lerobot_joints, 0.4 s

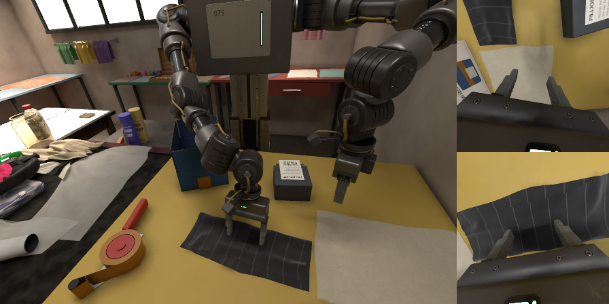R joints 50 -16 -51 36 -47 -66 -77, 589 69 842, 24 -4 -97, -17 -99 0, 84. L joints 90 40 -109 97 -71 -2 33, 516 309 971, -1 0 -100, -91 41 1, 60. Torso joints 863. Base. Camera 957 141 1366, -81 -22 -54, -20 98 -8
{"right_j1.pos": 50.2, "right_j2.pos": -16.1, "right_j3.pos": -50.7, "right_j4.pos": 36.1, "right_j5.pos": -46.5, "right_j6.pos": -66.4, "right_j7.pos": -77.0, "right_grip.pos": 76, "left_j1.pos": 89.5, "left_j2.pos": 39.8, "left_j3.pos": -109.3, "left_j4.pos": 97.4, "left_j5.pos": -70.8, "left_j6.pos": -2.4, "left_j7.pos": 32.9, "left_grip.pos": 54, "t1.pos": 863.3, "forward.pos": 0.0, "left.pos": 0.0, "turn_left.pos": 0.0}

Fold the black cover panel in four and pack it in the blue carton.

{"right_j1.pos": 50.3, "right_j2.pos": -16.9, "right_j3.pos": -53.2, "right_j4.pos": 32.0, "right_j5.pos": -42.1, "right_j6.pos": -62.5, "right_j7.pos": -79.9, "right_grip.pos": 76, "left_j1.pos": 89.5, "left_j2.pos": 39.8, "left_j3.pos": -109.3, "left_j4.pos": 97.4, "left_j5.pos": -70.8, "left_j6.pos": -2.4, "left_j7.pos": 32.9, "left_grip.pos": 54, "t1.pos": 863.3, "forward.pos": 0.0, "left.pos": 0.0, "turn_left.pos": 0.0}
